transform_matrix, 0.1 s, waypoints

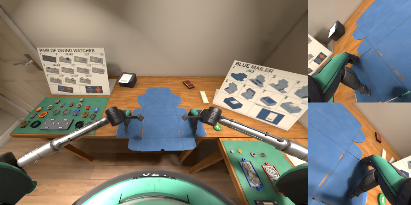R 409 -233 898, -6 -6 -100, 100 -1 -6, 96, tips 15 -12 123, 21 106 124, 4 107 125, -13 107 122, -28 104 102. L 402 159 899, -8 7 -99, -100 0 8, 96, tips 15 12 123, 21 -106 124, 4 -106 125, -12 -107 122, -28 -104 102. Base. Head 0 48. Camera 84 0 1449, 66 0 -75, 0 -100 0
right matrix: 0.005 0.998 -0.063 0.409 0.998 -0.009 -0.060 -0.233 -0.060 -0.063 -0.996 0.898; gripper: 0.096; thumb: 0.015 -0.012 0.123; index: 0.021 0.106 0.124; middle: 0.004 0.107 0.125; ring: -0.013 0.107 0.122; little: -0.028 0.104 0.102
left matrix: -0.002 -0.996 -0.084 0.402 -0.997 -0.004 0.074 0.159 -0.074 0.084 -0.994 0.899; gripper: 0.096; thumb: 0.015 0.012 0.123; index: 0.021 -0.106 0.124; middle: 0.004 -0.106 0.125; ring: -0.012 -0.107 0.122; little: -0.028 -0.104 0.102
base: 0.000 0.000 0.000
head: 0.001 0.838

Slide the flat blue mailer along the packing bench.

right matrix: 0.009 0.997 -0.077 0.382 0.998 -0.014 -0.057 -0.230 -0.058 -0.076 -0.995 0.895; middle: 0.004 0.103 0.126
left matrix: -0.005 -0.996 -0.093 0.375 -0.997 -0.002 0.073 0.161 -0.073 0.093 -0.993 0.897; middle: 0.005 -0.105 0.126
head: 0.001 0.834
